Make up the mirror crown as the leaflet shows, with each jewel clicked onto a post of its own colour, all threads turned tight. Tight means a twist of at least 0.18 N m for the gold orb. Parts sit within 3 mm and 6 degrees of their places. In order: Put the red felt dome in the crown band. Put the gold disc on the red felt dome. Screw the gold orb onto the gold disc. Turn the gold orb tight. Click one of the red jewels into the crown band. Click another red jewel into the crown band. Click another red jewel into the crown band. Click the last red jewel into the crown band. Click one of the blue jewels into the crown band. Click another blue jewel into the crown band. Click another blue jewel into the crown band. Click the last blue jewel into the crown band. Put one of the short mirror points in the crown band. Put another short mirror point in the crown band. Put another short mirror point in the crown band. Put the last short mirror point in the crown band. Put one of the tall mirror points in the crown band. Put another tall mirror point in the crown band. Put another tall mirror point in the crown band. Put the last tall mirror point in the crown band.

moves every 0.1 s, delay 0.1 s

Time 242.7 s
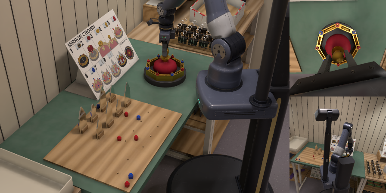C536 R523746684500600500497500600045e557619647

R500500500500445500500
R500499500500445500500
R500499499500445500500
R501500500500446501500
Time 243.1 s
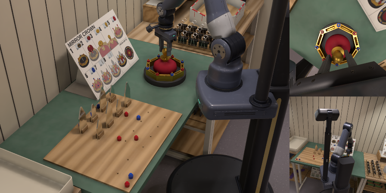C536 R523746684500600500431500572045e557619647

R501500500500446501500
R500500500500445500500
R500500499500445500500
R500500500500445500500
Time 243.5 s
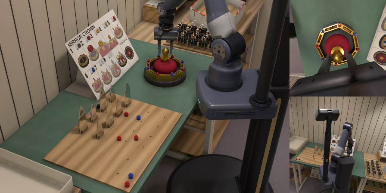C536 R523746684500600500401500486045e557619647

R501499500500459500500
R501499500500481500500
hold
R500500500
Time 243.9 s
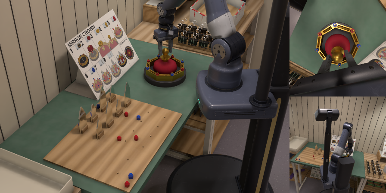C536 R524746684500600501413500450045e557619647

R500500499500500500496
hold
R500500500500500500496
hold
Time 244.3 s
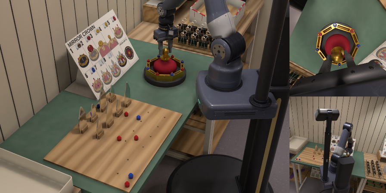C536 R524746684500600501413500450037e557619647

R500500500500500500496
hold
R499500500500500500496
hold
R499500500500513500496
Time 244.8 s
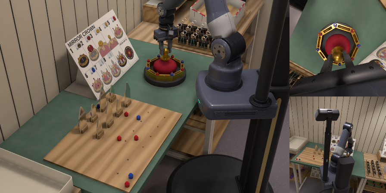C536 R524746684500600500413500450035e557619647

R499500499500535500500
R499500499500550500500
R499500499500554500500
R499500500500555500500
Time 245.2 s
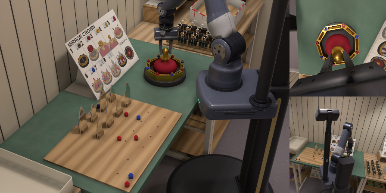C536 R524746684500600500401500514035e557619647

R499500500500555500500
R499500500500555500500
R499500499500556500500
R499500499500555500500
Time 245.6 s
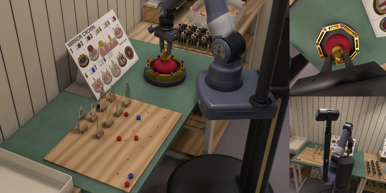C536 R524746684500600500444500583035e557619647

R499500500500555500500
R499500500500556500500
R499500500500555499500
R499500500500555499500
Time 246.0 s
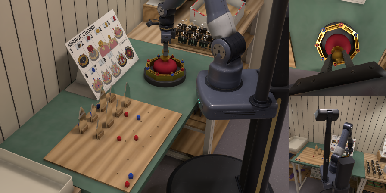C536 R524746684500600500513500599035e557619647

R499500500500556500500
R499500500501556500500
R499500500501556500500
R499500500501556500500
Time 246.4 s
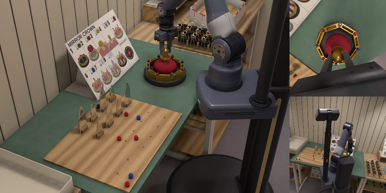C536 R524746684500600500588500548035e557619647

R499500500501556500500
R499500500501556500500
R499500500500556500500
R499500500500556500500
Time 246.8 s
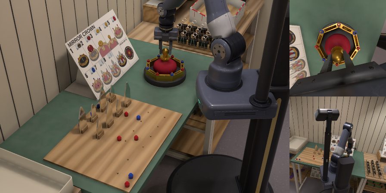C536 R524746684500600501597500478035e557619647

R499500500500556500500
R499500500500556500500
R499500500500556500500
R499500500500555500500
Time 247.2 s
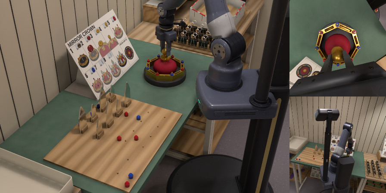C536 R524746684500600500539501408035e557619647

R499500500500556500500
R499500500500555500500
R499500500500555500500
R499500500500544500500
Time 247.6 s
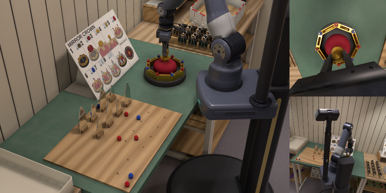C536 R524746684500600500458500409035e557619647

R499500500500521500500
hold
R499500500500501500500
hold
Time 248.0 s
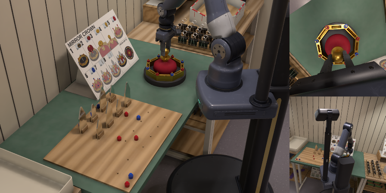C536 R524746684500600500442500418035e557619647

R499500500500500500510
hold
R500500499
hold
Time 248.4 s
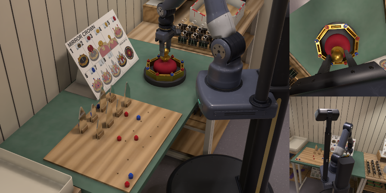C536 R523747684500600500442500418045e557619647

R501499500500488500500
R500500500500467500500
R500500500500453500500
R500500500500448500500
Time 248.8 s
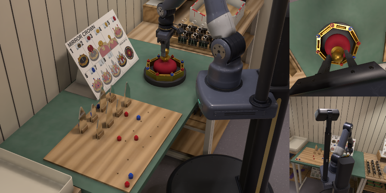C536 R523747684500600500471500404045e557619647

R501499500500447500500
R501499500500448500500
R500500500500447500500
R500500500499448500500
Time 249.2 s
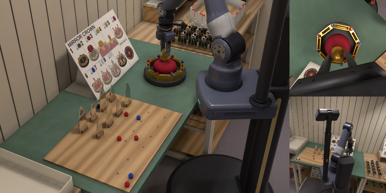C536 R523746684500600501549501413045e557619647

R500500499499448500500
R500500499500448500500
R500500500500447500500
R501499500500447500500
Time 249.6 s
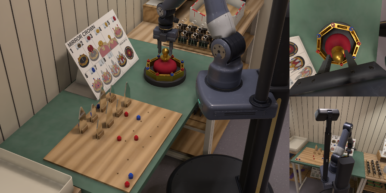C536 R523747684500600501597500474045e556619647

R501500500500447500500
R500500500500447500500
R500500500499448500500
R500499500499448500500
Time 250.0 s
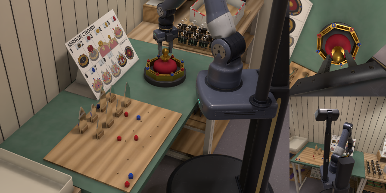C536 R523747684500600501585500553045e556619647

R501499500500449500500
R501500500500448500500
R500500499500447500500
R500500500500447500500
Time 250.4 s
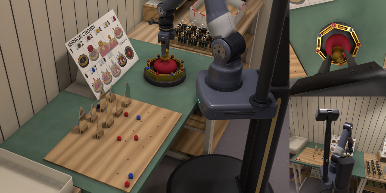C536 R524747684500600500523500597045e557619647

R500500500500459500500
R500500500500480500500
hold
hold
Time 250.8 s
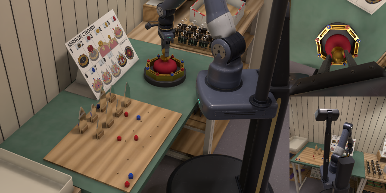C536 R523747684500600501475499597045e556619647

R501499500500501500496
hold
R500500499500500500496
R500500499500500500496
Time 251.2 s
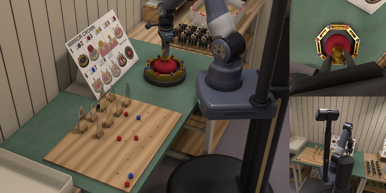C536 R523746684500600501476499597038e556619647

R500500500500500500496
R501500500500500500496
hold
R501500500500500500496
hold
R501500500500500500505
R501500500500511500500
